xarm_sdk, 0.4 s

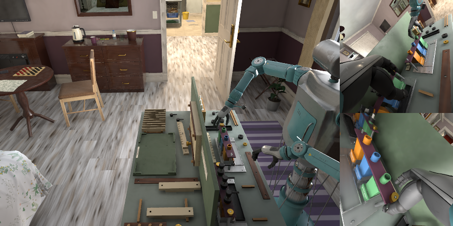R 473 -268 129, 0 0 -100, 87 49 0, 69, tips 17 5 124, 21 89 125, 4 89 125. L 360 171 214, 16 -14 -98, -75 63 -21, 58, tips 15 -10 124, 22 -83 126, 4 -83 125. Base. Camera 808 1016 1050, 1 -84 -54, -100 0 -2
right.set_servo_cartesian([472.8, -268.0, 128.6, 179.9, 0.1, 119.3])
right.set_gripper_position(614)
right.move_thumb(17.1, 5.0, 124.3)
right.move_index(21.1, 89.4, 125.3)
right.move_middle(3.6, 89.2, 125.3)
left.set_servo_cartesian([360.2, 171.1, 214.4, -167.7, -0.4, -130.2])
left.set_gripper_position(513)
left.move_thumb(14.8, -10.2, 124.2)
left.move_index(21.6, -83.4, 125.9)
left.move_middle(3.9, -83.0, 125.4)
base.move(0.0, 0.0, 0.0)

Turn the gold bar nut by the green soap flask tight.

right.set_servo_cartesian([470.5, -275.1, 128.9, 180.0, 0.0, 119.3])
right.set_gripper_position(619)
right.move_thumb(14.9, 4.2, 124.5)
right.move_index(21.1, 89.6, 125.4)
right.move_middle(3.7, 89.4, 125.3)
left.set_servo_cartesian([360.3, 171.2, 214.3, -167.7, -0.4, -130.2])
left.set_gripper_position(519)
left.move_thumb(14.9, -10.1, 124.2)
left.move_index(21.6, -83.6, 125.9)
left.move_middle(3.9, -83.2, 125.5)
base.move(-0.2, 0.0, 0.0)
